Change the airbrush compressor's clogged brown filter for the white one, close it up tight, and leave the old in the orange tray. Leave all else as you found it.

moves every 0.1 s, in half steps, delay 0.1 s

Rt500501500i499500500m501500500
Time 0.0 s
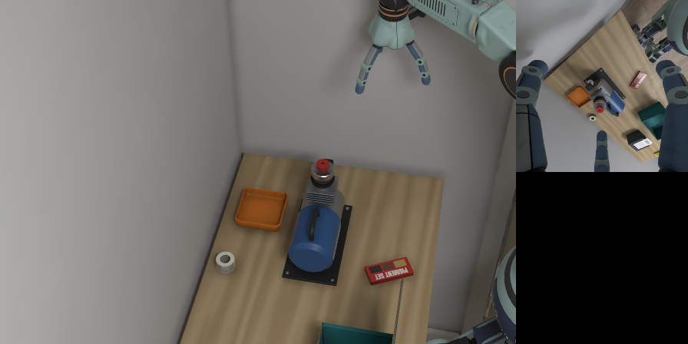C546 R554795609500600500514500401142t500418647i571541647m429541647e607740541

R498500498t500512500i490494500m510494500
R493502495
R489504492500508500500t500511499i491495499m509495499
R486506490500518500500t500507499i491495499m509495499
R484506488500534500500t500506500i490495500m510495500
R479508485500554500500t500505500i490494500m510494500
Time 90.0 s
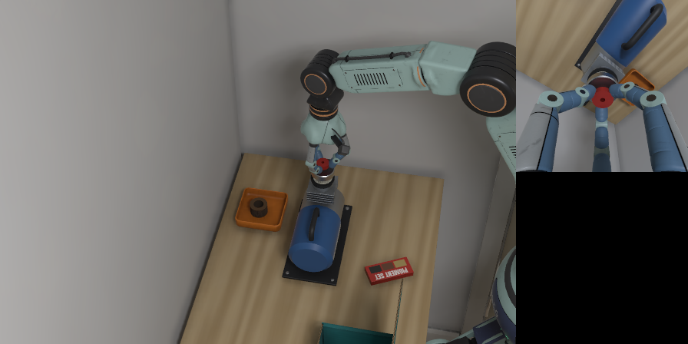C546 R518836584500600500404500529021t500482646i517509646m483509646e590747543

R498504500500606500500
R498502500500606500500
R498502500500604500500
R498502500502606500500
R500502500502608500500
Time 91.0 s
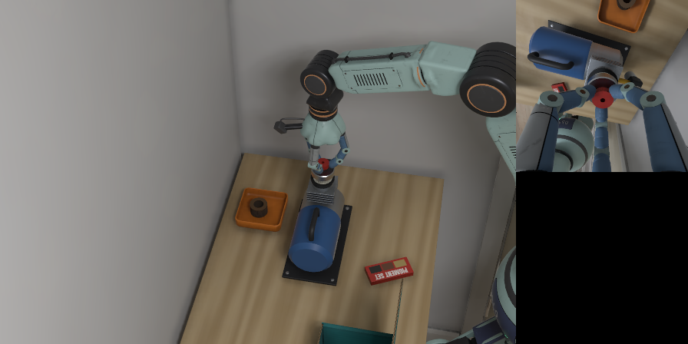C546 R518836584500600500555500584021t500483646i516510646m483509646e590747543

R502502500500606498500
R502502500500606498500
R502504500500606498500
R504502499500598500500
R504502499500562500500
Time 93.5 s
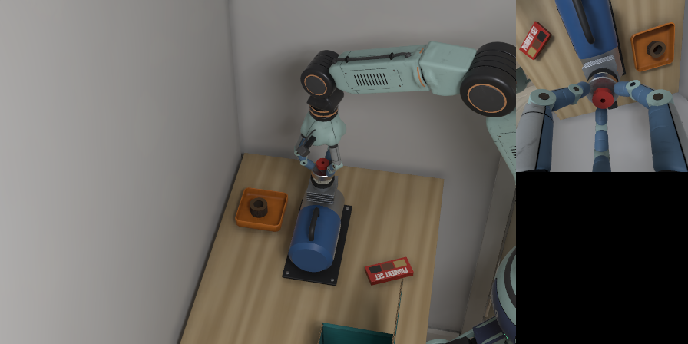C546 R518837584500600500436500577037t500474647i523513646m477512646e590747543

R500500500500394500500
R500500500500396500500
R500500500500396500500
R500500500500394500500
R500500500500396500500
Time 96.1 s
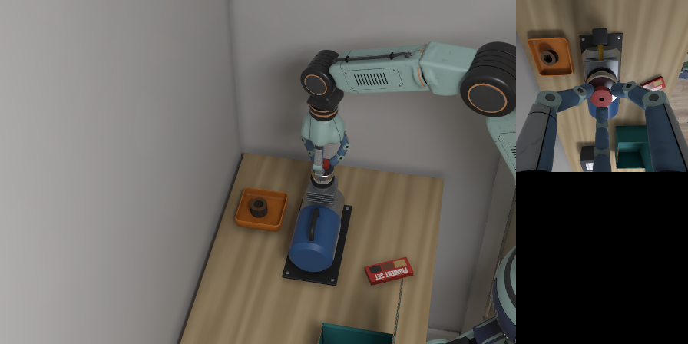C546 R518836584500600500570501428026t500479647i518511646m482510647e590747543

Rt500502500i500499500m501499500
Rt500508497i493496496m508495496
Rt500514494i485491491m516491491
R500500500500506500500t500515493i483490490m518490489
R500500500500532500500t500512495i487493493m514492492
R500500500500564500500m513492493
R500498500500586500500
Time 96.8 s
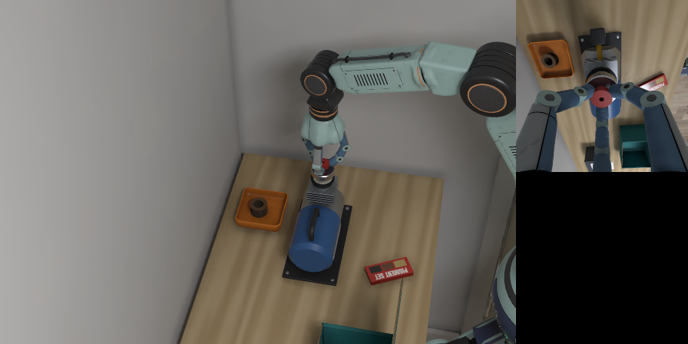C546 R518837584500600500557500418022t500480646i517509646m485509646e590747543

R500498500500600500500i486493493
R502500500500604500500t500513494i484492492m515491491
R502500500500604500500t500514493i483491490m517490490
R502498500500602498500t500516493i481490490m519489489
R500498500500604498500
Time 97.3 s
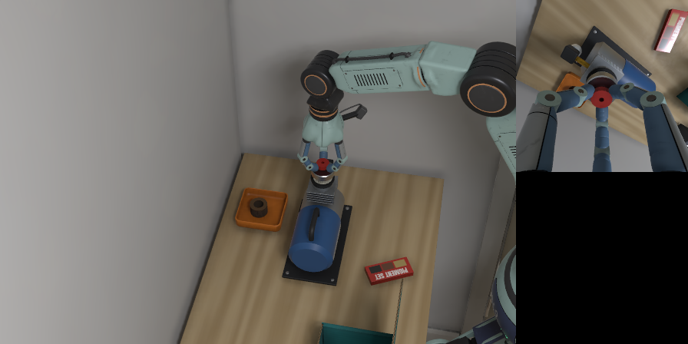C546 R518837584500600500478500402022t500481646i516510646m484509646e590747543

R502500500500604500500i482490490
R502500500500604500500
R502498498500604500500
R500500498500604500500
R502500498500606500500
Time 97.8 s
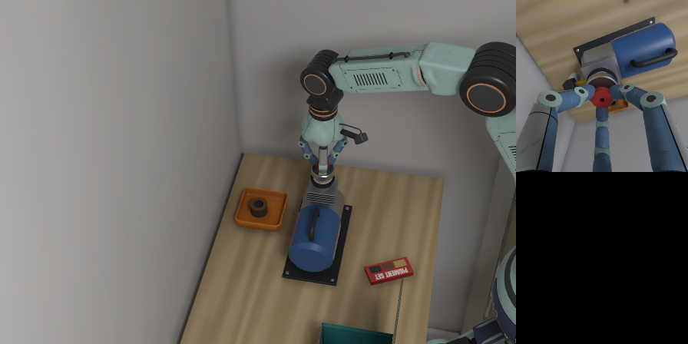C546 R518837584500600500407500463022t500481646i516510646m484510646e590747543

R502498498500604500500
R500500498500604498500
R500500498500604500500
R500498498500604500500
R500498500500604500500
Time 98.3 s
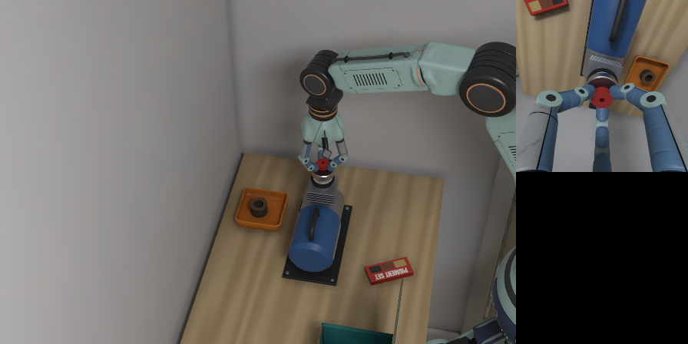C546 R518837584500600500424500565022t500482646i516511646m484510646e590747543

R500500500500604500500
R502500498500602500500m520489488
R500498498500602500500
R500498500500604500500
R500500500500604500500
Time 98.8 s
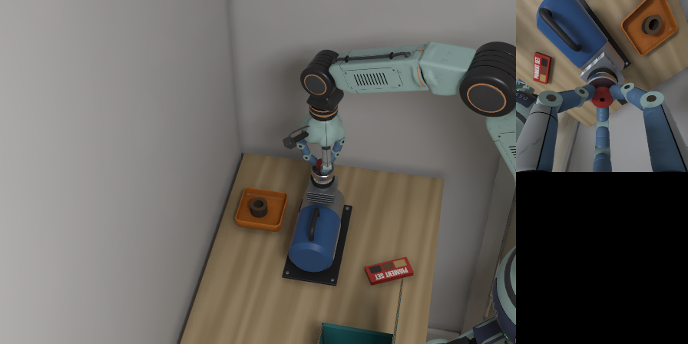C546 R518837584500600500510500600022t500482646i516510646m484510646e590747543

R500500500502606500500
R500498500502606498500
R500498500500604500500
R502500500500604500500
R502500500500604500500
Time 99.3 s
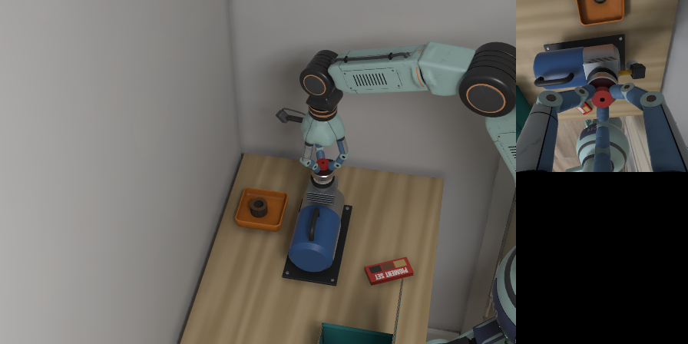C546 R518837584500600500588500548022t500482646i516510646m485510646e590747543

R500500500500606500500t500515492i480491489
R500498500500598500500
R502498500500562500500
R502500498500524498500
Rt500513494i484492492m517491491
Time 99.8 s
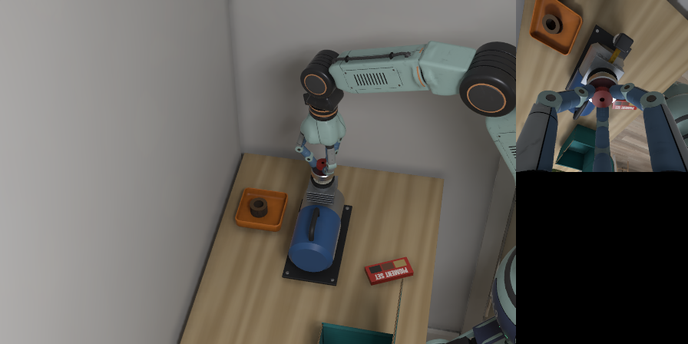C546 R518837584500600500597500474022t500481646i516510646m484510646e590747543

Rt500515492i482491490m519490489
R502498500500498500500t500512495i485493493m515492492
R502498500500494500500t500504498i495497498m505497498
R502498500500488500500t500499500i501501500m499500500
R500500498500470500500t500497500i503502500m498502500
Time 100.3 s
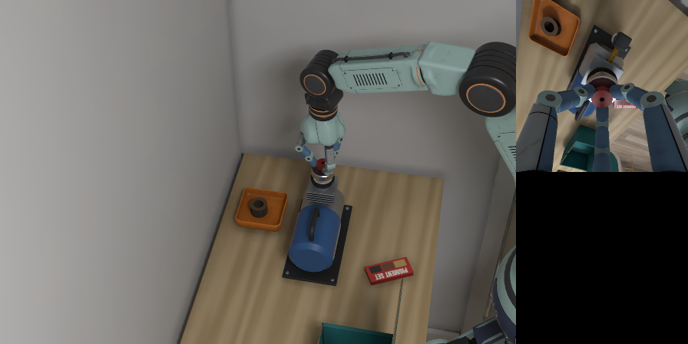C546 R518837584500600500597500476023t500480646i516511646m484510646e590747543

R500500498500446500500t500496500i504502500m496503500
R500500500500422500500
R500500500500404500500m497502500
R500500500498398500500t500498500i502501500m498501500
R500500500498396500500i502500500m498501500
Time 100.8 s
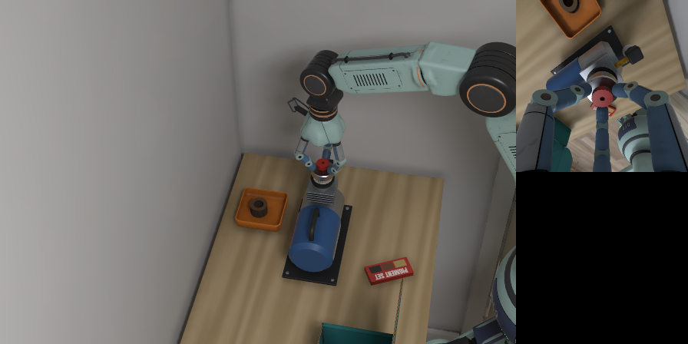C546 R518837584500600500595500531032t500476646i520513646m480512646e590747543

R500500502500394500500
R500500500500394502500t500499500
R500500500498396500500
R500500500498396500500
R500500500500394500500
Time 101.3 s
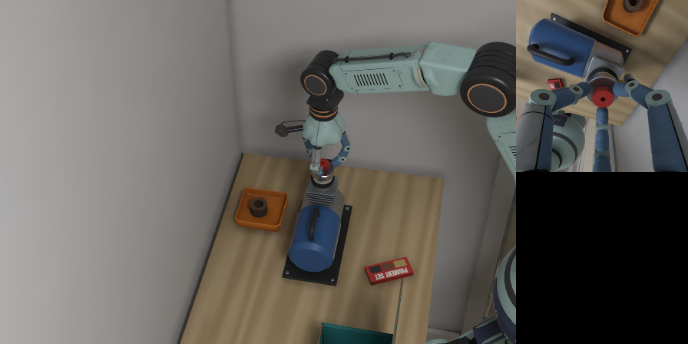C546 R518836584500600500528500596035t500474646i522513646m478513646e590747543

R500500500500394500500
R500500500500394500500
R500500500498394500500
R500500500498394500500
R500500500500396500500
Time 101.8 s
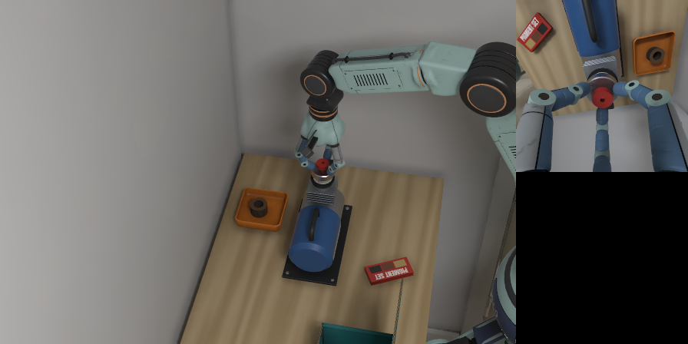C546 R518837584500600500435500576036t500474646i522513646m478513646e590747543

R500500500500394500500
R500500500500396500500
R500500500500396500500
R500500500500396500500
R500500500498394500500
